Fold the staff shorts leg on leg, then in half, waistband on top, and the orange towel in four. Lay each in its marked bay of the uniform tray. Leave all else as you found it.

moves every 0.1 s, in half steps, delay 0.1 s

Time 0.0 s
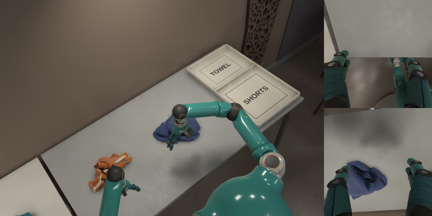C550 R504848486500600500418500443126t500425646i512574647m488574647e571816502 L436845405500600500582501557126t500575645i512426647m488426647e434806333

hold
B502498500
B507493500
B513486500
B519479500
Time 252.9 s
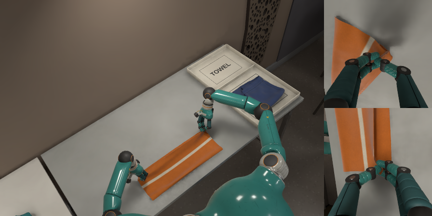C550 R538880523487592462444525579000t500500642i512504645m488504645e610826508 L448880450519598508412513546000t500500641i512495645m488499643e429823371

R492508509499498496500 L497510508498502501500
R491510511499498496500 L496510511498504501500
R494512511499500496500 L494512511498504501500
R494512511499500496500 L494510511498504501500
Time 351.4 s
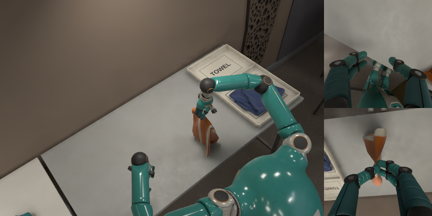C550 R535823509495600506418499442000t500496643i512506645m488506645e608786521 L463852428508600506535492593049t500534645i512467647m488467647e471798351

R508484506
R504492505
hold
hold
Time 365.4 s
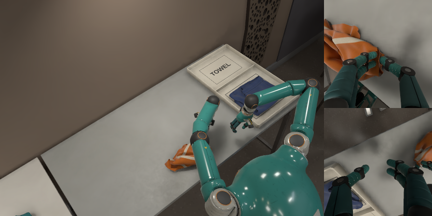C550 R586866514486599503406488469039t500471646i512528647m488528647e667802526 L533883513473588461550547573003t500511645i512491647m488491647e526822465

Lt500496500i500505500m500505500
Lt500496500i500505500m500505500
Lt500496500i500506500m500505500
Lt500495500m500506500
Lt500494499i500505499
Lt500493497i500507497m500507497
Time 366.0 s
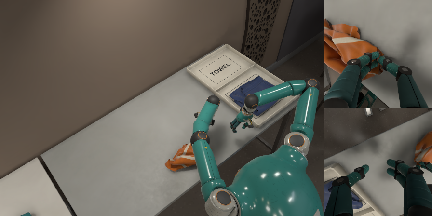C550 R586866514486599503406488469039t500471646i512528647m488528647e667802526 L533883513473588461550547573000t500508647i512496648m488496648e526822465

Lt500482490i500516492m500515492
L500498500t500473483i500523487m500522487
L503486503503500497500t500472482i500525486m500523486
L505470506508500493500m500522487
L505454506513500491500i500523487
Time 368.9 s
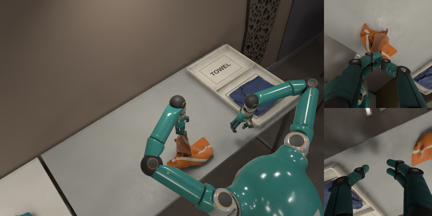C550 R586866514486599503406487469039t500471646i512528647m488528647e667802526 L504827483507600504527494596000t500504644i512498647m488499646e471791415

L482496486502496499500
L491498492
hold
hold
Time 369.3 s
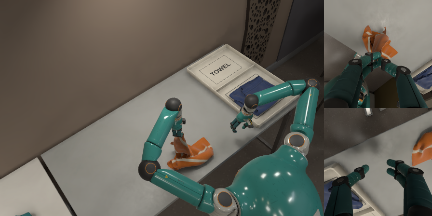C550 R586866514486599503406488469039t500471646i512528647m488528647e667802526 L501827481508600505525493596000t500504644i512498647m488499646e470791412

hold
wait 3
R489500499500494500500
R476500497500486497500
R465500496502478496500
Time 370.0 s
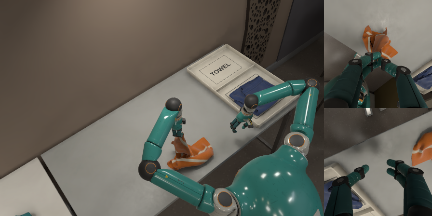C550 R584866514486599502407488466039t500471646i512528647m488528647e664802527 L502827481507600505525493596000t500504644i512498647m488499646e470791412

R459502496503472497500t500501500i500499500m500499500
R456502496502472499500 L500500500502500499500
R456502496502472496500
R455502494502472496500
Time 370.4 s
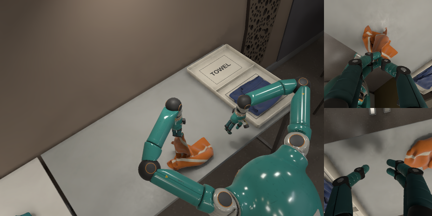C550 R575866513488599501415490448038t500472646i512527647m488527647e652804531 L502827481508600506525492596000t500504644i512498647m488499646e470791412

R454504496503472497500t500501500e450500510
R456504496503472497500 Le502496499
R455502494503472497500i500499500m500499500
R455502494502472499500
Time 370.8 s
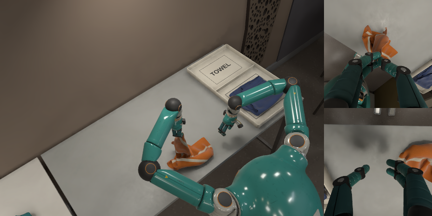C550 R566867512491600500428494431037t500472646i512527647m488527647e640804533 L501827481508600506525493596000t500504644i512498647m488499646e470791411

R455506494502472499500t500501500
R455506494503472497500
R455506494502472496500
R455510494500472497500
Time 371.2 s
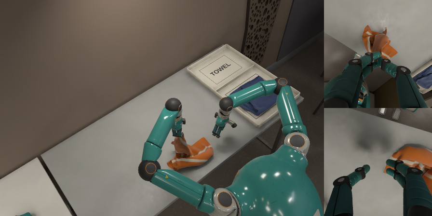C550 R556868510493600500445496417036t500473646i512526647m488526647e629806533 L502827481508600506525493596000t500504644i512498647m488499646e470791411

R455514494499470498500i500499500m500499500
R455518494499472498500
R454522493500472497500
R454528493500472497500
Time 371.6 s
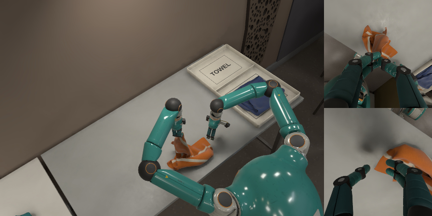C550 R546871509496600498464496407035t500473646i512525647m488525647e618810531 L502827481508600506525493596000t500504644i512498647m488499646e470791411

R454530493499472498500t500501500
R459528493499476498500e454514487
R466526495499480498500e467510489
R475518496499484498500
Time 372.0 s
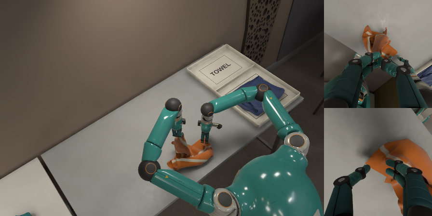C550 R536877508499600496483496402034t500474646i512525647m488525647e608813529 L502827481508600506525492596000t500504644i512498647m488499646e470791411

R483514496500488500500
R490506498
R497502500
R500500500500500500500
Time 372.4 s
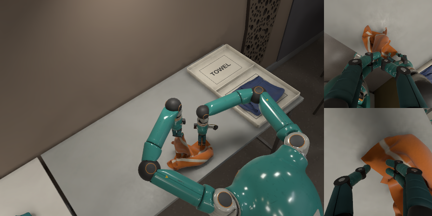C550 R533880507500600496490496401034t500474646i512525647m488525647e605815528 L502827481508600506525492596000t500504644i512498647m488499646e470791411

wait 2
R504504502500502500500
R505510503
R508514506500504500500
R509516508500506500500
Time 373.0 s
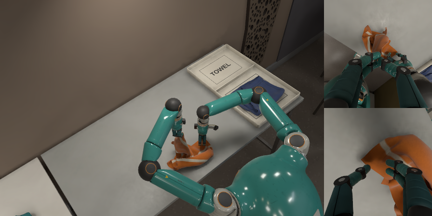C550 R534882508500600496488496401034t500474646i512525647m488525647e606816528 L502827481508600506525492596000t500504644i512498647m488499646e470791411

R510516505
R508514503500504500500
R507510505
R504508505500502500500
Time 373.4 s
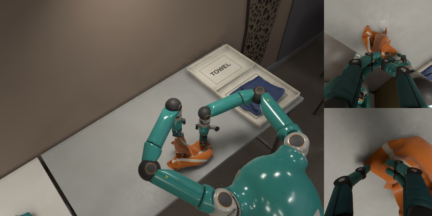C550 R536885509500600496485496401034t500474646i512525647m488525647e608817529 L502827481508600506525492596000t500504644i512498647m488499646e470791411

hold
hold
hold
R500502500
R500504500
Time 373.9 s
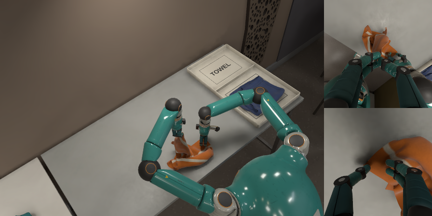C550 R536885509499600496485496401034t500474646i512525647m488525647e608818529 L502827481508600506525492596000t500504644i512498647m488499646e470791411

R499508498
R499508498
R500508500
R500506500
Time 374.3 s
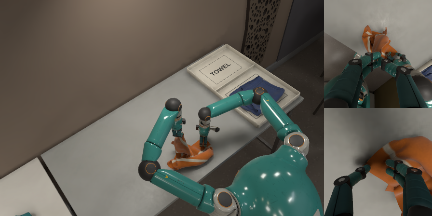C550 R536887509499600496485496401034t500474646i512525647m488525647e608819529 L501827481508600506525492596000t500504644i512498647m488499646e470791411

R502508499
R502508499
R500508500
R500500500
hold
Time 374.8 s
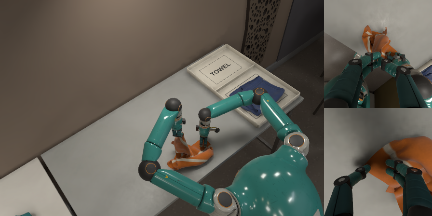C550 R536888509499600496485496401033t500475645i512525647m488525647e608819529 L502827481508600506525492596000t500504644i512498647m488499646e470791411

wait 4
R500502500
R500504500
R500506500
Rt500499500
R500508500500500500500
hold
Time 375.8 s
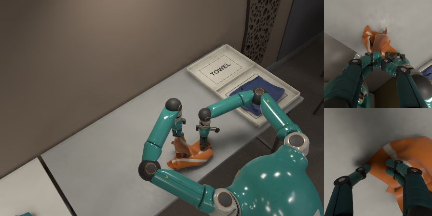C550 R536888509499600496484496401033t500475645i512525647m488525647e608819529 L502827481508600506525492596000t500504644i512498647m488499646e470791411

R500506497t500501500i500498499m500497499
Rt500507498i500493498m500493498
Rt500513496i500489497m500489497
Rt500516495i500489497m500488497
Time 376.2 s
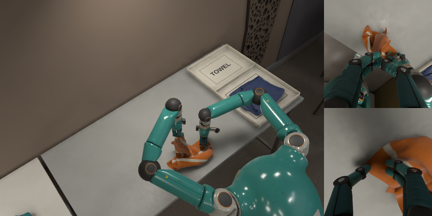C550 R536888509499600497484497401027t500478644i512522646m488521646e608819529 L502827481508600506525492596000t500504644i512498647m488499646e470791411

R500504500t500516494i500488496m500487496
R500504500t500510497i500491498m500491498
Rt500503501i500496500m500496500
R500504500t500497503i500501502m500501502
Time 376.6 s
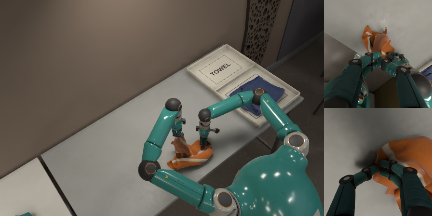C550 R536889509499600496485496401000t500493640i512510643m488510643e608820529 L502827481508600506525492596000t500504644i512498647m488499646e470791411

Rt500496503i500502502m500502502
R501506502t500496503i500503502
Rt500495503i500503502m500503502
R500508500i500504502m500503502
Rm500503502
R500508500t500493503i500505502m500505502
R501506502t500492503i500506502m500506502
Rt500491503i500506502m500507502
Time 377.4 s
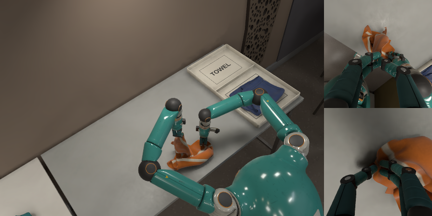C550 R536889509499600496485496401006t500489643i512513645m488512645e608820529 L502827481508600506525492596000t500504644i512498647m488499646e470791411

Rt500491503i500506502m500506502
Rt500491503i500505502m500506502
Rt500497502i500502501m500501501
R501508502t500502500i500498500m500497500
Rt500506498i500494498m500494498
R500506500t500508497i500493497m500492497
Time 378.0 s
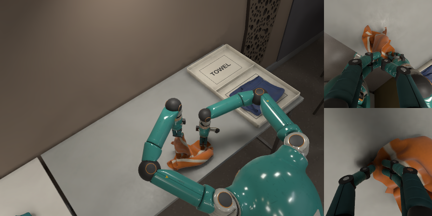C550 R536888509499600496485496401011t500487644i512516646m488515646e608820529 L502827481508600506525492596000t500504644i512498647m488499646e470791411

Rt500512495i500490496m500490496
R501504502t500511495i500491497m500491497
R501504502t500508497
R500504500t500506498i500495499m500495499
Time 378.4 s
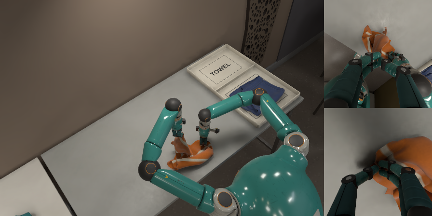C550 R536889509499600496485496401000t500494641i512509643m488508643e608820529 L502827481508600506525492596000t500504644i512498647m488499646e470791411

R500506500t500504499i500496500
Rt500503499i500497500m500497500
Rt500502500i500498500m500498500
Rt500500501i500500501m500500501
Rt500504499i500497500m500497500
Rt500506498i500495499m500495499
Rt500511495i500491497m500491497
R501506502t500514493i500489496m500489496
Rt500515492i500488495m500489495
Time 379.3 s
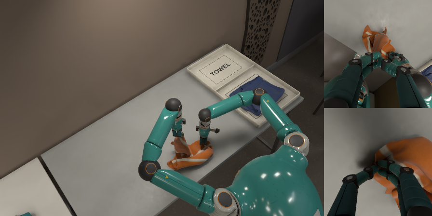C550 R536889509499600496485496401000t500494643i512508644m488506644e608820529 L502827481508600506525492596000t500504644i512498647m488499646e470791411

Rm500489495
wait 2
R501488502502498499500 L498500501500508500500
R503468503503494500500 L497498500501518502500
R503446503503490500500 L496496498504526502500
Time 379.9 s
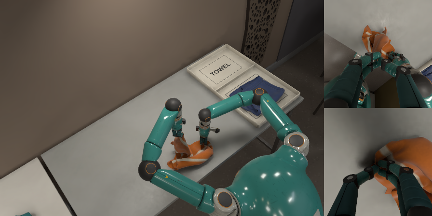C550 R536887509500600497486497401000t500494643i512507644m488506644e608818529 L501827481508600505529492595000t500504644i512498647m488499646e470791412

R505436503504490499500 L495496497504532502500
R507432505506488500500 L495496497503536503500
R509436508504488502500 L494494500504536502500
R512438508503488503500e520462501 L494492500505534503500
